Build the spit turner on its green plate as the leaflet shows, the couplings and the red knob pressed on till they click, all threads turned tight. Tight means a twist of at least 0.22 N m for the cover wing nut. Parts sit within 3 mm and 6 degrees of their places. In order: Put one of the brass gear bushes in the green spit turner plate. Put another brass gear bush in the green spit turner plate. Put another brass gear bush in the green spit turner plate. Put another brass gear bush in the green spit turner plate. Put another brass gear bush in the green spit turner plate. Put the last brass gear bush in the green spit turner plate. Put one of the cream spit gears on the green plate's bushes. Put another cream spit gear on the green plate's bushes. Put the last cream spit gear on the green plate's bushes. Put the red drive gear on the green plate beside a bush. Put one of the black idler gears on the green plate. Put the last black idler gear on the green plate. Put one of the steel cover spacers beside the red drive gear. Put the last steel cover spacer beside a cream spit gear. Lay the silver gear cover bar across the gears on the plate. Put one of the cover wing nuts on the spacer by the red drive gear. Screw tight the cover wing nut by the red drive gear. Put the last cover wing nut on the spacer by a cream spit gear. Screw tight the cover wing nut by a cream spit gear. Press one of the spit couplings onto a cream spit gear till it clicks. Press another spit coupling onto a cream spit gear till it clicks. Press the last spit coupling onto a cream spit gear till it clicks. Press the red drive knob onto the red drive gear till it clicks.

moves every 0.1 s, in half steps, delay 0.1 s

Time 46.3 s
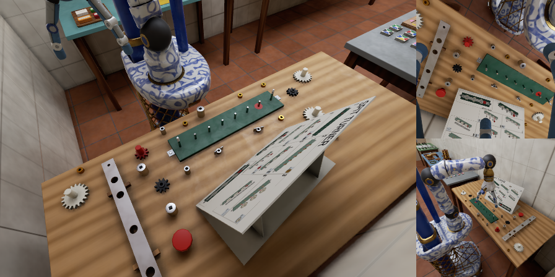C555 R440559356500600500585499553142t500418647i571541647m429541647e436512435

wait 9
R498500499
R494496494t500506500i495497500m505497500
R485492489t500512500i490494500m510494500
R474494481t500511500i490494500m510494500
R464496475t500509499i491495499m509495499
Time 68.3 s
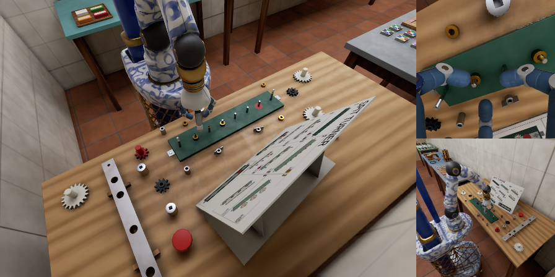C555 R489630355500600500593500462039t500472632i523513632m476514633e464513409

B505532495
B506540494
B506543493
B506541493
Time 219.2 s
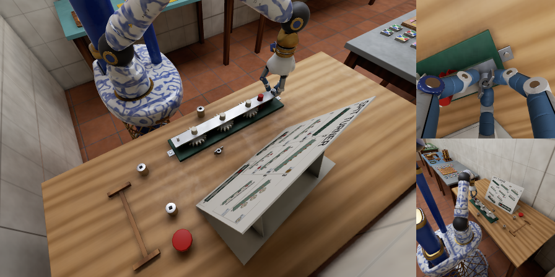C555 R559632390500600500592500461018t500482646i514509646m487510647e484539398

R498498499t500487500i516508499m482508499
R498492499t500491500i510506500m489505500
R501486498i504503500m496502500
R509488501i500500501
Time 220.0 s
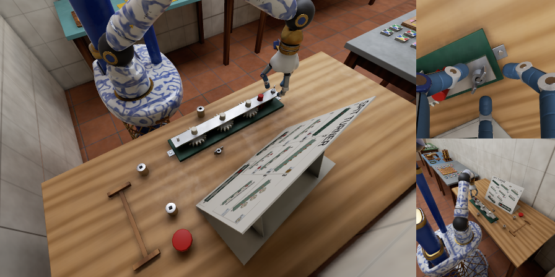C555 R562630391500600500592500461048t500468647i528516647m472516646e486541398

R529500503
R526500494
R526500487
R522500478t500504499
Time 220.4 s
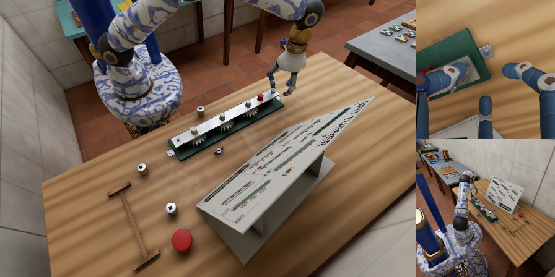C555 R568630391500600500592500461050t500465647i528516647m472516646e490547398

R514500471
R502500469t500506499
R492500470t500505499
R482498476t500504499
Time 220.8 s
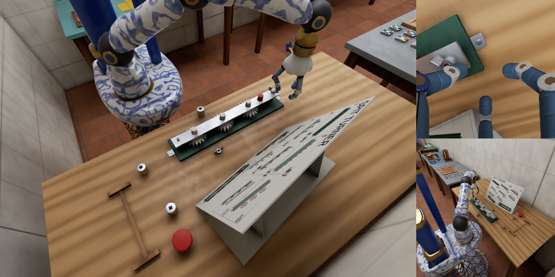C555 R571630386500600500592500461049t500467647i528516647m472516646e493550396

R475498479
R471500490t500499500
R471500502t500497501
R471500514t500496501
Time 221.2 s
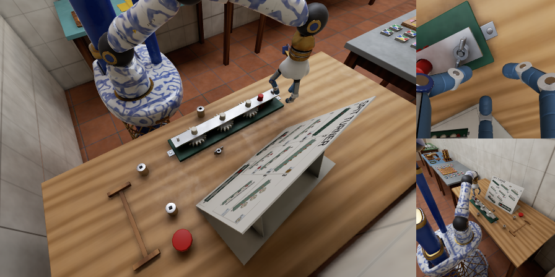C555 R567630382500600500592500461045t500473645i528516647m472516646e489546394

R477500519t500494501
R487500527
R498500531t500493502
R508500530
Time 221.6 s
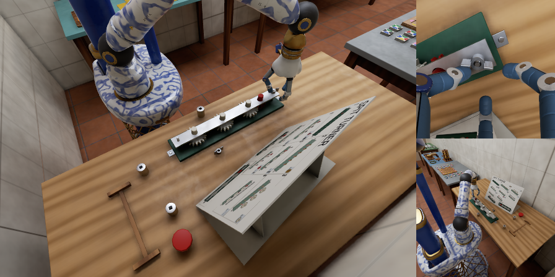C555 R562630386500600500592500461047t500471646i528516647m472516646e486541396

R516500525t500495502
R524500518
R529500510t500500499
R529500498t500502499
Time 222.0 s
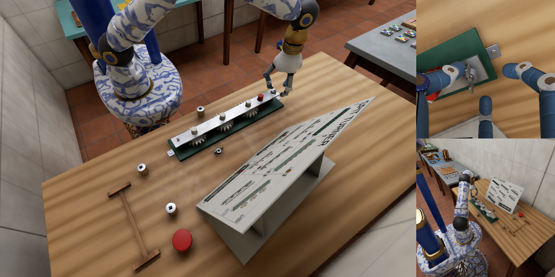C555 R565630391500600500592500461051t500464648i528516647m472516646e488544398

R526500487t500504499
R522500478t500506499
R513500473t500507499
R504500470t500508499
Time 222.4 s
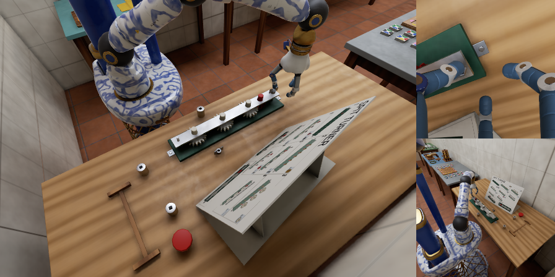C555 R571630389500600500592500461052t500462648i528516647m472516646e492549397

R492498465t500507499
R484498472t500505499
R475500479t500502499
R471500490
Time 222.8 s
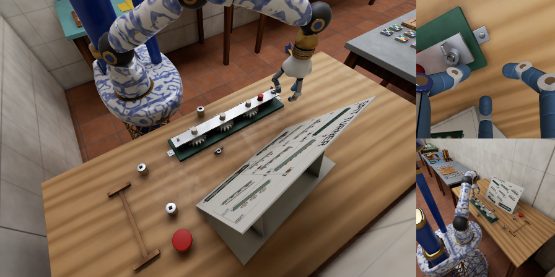C555 R570630384500600500592500460046t500471646i528516647m472516646e491549394

R469500501t500497500
R472500512t500496501
R477500519t500494502
R488500525t500493502
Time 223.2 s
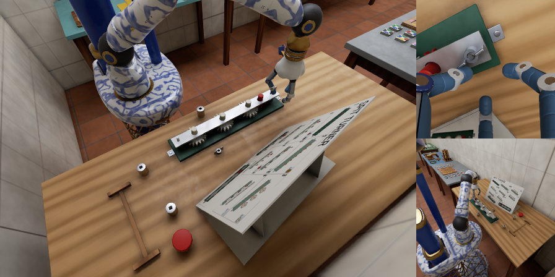C555 R564630383500600500592500461045t500473645i528516647m472516646e487543394

R495500529t500493502
R500498521t500494501
R499498509t500495501
hold
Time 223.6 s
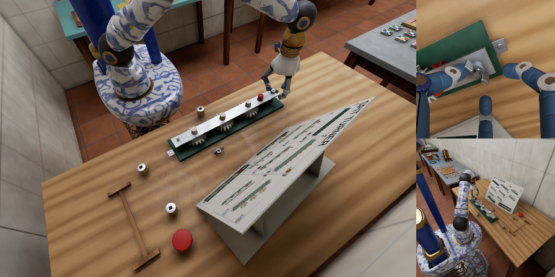C555 R562630388500600500592500461049t500467647i528516647m472516646e486541397

hold
R507500511t500499500
R517500519t500501500
R524500518
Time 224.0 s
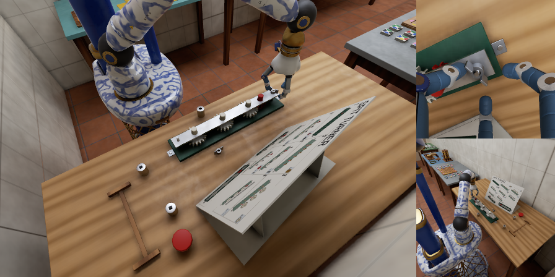C555 R563630389500600500592500461050t500465647i528516647m472516646e486541397

R528500512
R529500498t500503499
R528502488t500504499
R521502480t500505499
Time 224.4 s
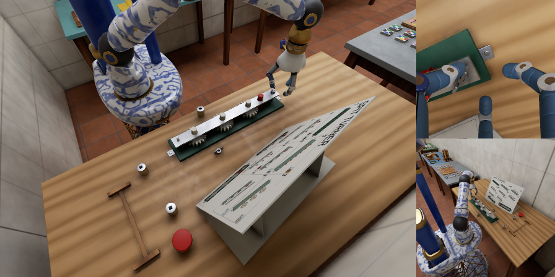C555 R568630391500600500592500461051t500464647i528516647m472516646e490547398

R515500474t500506499
R504500470t500507499
R496500467t500507499
R484498472t500505499
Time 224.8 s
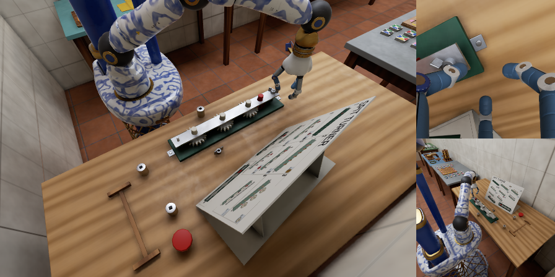C555 R571630387500600500592500461049t500467647i528516647m472516646e493550396

R475498479t500502499
R471500490t500499500
R470500499t500497500
R473500510t500495501
